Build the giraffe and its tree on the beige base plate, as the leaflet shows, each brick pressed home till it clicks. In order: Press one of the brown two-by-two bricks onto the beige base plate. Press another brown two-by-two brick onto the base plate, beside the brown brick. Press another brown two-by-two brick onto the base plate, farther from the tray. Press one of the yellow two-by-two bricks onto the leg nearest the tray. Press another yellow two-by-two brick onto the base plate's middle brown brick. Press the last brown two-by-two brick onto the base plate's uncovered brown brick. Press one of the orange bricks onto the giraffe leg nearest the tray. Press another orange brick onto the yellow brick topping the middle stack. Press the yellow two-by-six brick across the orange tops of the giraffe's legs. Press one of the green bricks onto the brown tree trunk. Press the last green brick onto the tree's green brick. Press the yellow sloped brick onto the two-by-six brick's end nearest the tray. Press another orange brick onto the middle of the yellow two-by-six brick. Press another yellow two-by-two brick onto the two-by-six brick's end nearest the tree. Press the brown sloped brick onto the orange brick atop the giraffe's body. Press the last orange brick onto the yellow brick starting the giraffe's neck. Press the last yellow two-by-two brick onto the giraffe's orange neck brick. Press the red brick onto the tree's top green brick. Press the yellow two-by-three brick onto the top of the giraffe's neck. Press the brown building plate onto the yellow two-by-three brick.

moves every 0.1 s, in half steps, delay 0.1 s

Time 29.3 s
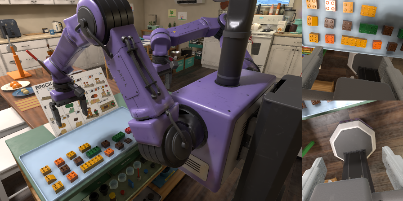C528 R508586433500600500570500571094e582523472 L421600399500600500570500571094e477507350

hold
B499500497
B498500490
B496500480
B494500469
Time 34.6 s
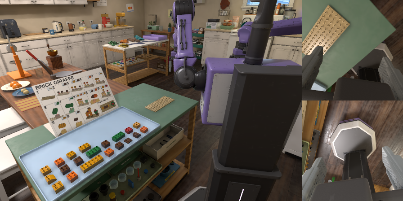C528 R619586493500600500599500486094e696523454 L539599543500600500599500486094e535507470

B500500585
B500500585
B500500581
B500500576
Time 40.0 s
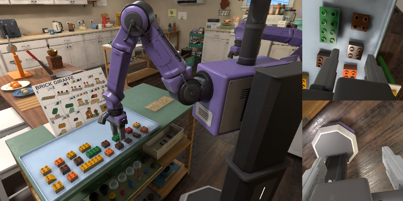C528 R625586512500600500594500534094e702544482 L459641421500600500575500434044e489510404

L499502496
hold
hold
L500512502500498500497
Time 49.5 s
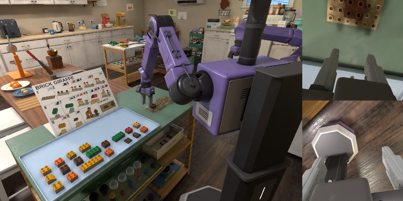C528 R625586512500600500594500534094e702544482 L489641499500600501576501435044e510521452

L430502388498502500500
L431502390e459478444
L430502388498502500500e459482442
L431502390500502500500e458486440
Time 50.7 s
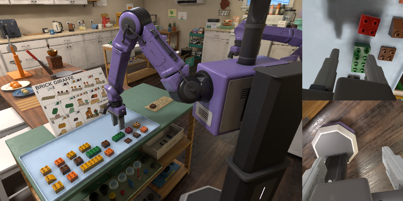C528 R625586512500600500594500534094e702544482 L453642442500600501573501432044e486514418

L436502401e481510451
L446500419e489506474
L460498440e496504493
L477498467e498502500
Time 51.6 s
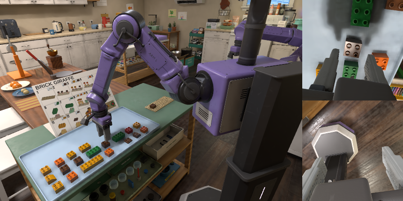C528 R625586512500600500594500534094e702544482 L441642423500600500573500431044e482515407

L500524500500500500496
L500540500500500500497
L500550500
L500548500
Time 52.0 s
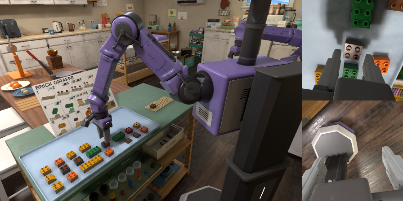C528 R625586512500600500594500534094e702544482 L441645423500600500573500431038e480517408

L500538500
L500520500
hold
hold
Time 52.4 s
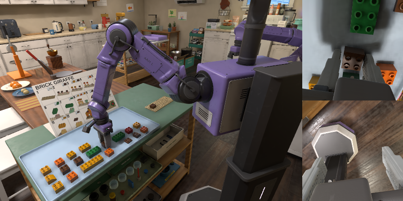C528 R625586512500600500594500534094e702545482 L441652423500600500573500431038e476522409

L502500500500500500497
L500500500500500500496
L500500500500500500497
hold
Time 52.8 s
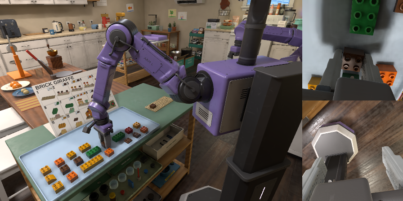C528 R625586512500600500594500534094e702544482 L441653423500600500573500431034e476522409

L500500498500500500497
hold
hold
L500500500
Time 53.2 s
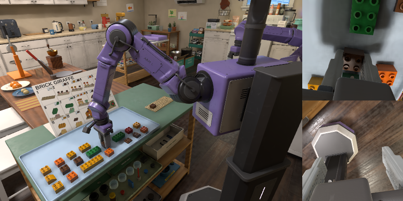C528 R625586512500600500594500534094e702544482 L441653423500600500573500431031e475522409

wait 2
L500480502500500500490
L503458505500500500490
L515434525500500500490
L533428549
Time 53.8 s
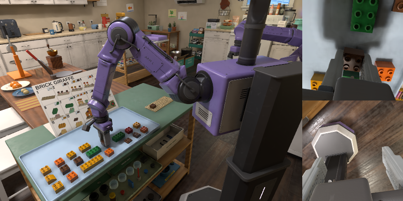C528 R625586512500600500594500534094e702544482 L441649423500600500573500431030e477520409

L554446581
L569472602500498500500
L576494613
L577502617
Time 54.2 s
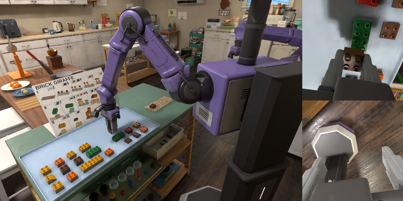C528 R625586512500600500594500534094e702544482 L450640437499600500573500432030e486513414

L577502617
L578502619501498498500
L578502619
L578502619
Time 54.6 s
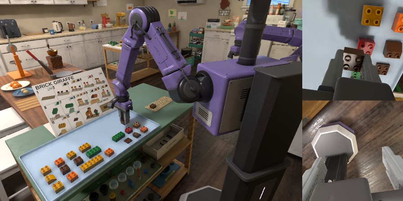C528 R625586512500600500594500534094e702544482 L463640457499600500574500432030e494512428

L578502619502498500500e556512573
L578500619
L578500621502498500500
L578500621
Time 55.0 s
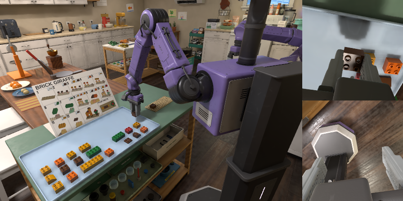C528 R625586512500600500594500534094e702544482 L476641477499600500574500433030e503514440

L578502621502498500500
L578502619
L578502619
L578500619502498500500
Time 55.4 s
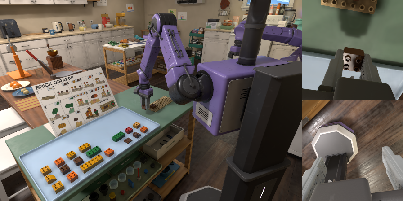C528 R625586512500600500594500534094e702544482 L490641497499600500575500434030e513519451

L576500619
L575500617
L574502613500498498500
L567508603
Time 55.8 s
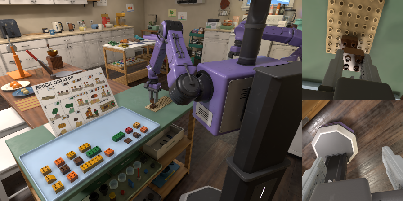C528 R625586512500600500594500534094e702544482 L503641517499600500576500435030e521526460

L547520571e510550532
L524532537e498540523
L505528511
hold
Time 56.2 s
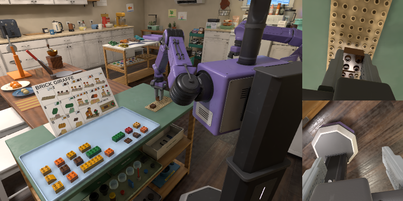C528 R625586512500600500594500534094e702544482 L511645529500600499576499435030e524535466

L498502499502500501500
hold
L500498500
hold
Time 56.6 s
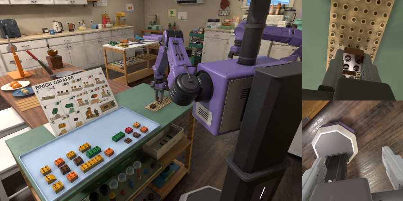C528 R625586512500600500594500534094e702544482 L511646529500600500576500435030e524536466

hold
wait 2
L500510500
L500520500
L500528500
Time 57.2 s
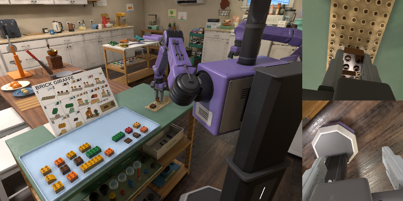C528 R625586512500600500594500534094e702544482 L511646529500600500576500435030e524536466

L500524502
L500518500
L500512500
L500510500
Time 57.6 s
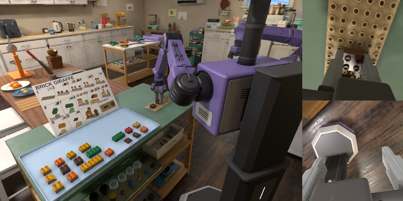C528 R625586512500600500594500534094e702544482 L511650529500600500576500435030e524539468

L500510500
L500510500
L500514498
L500520498498500499500
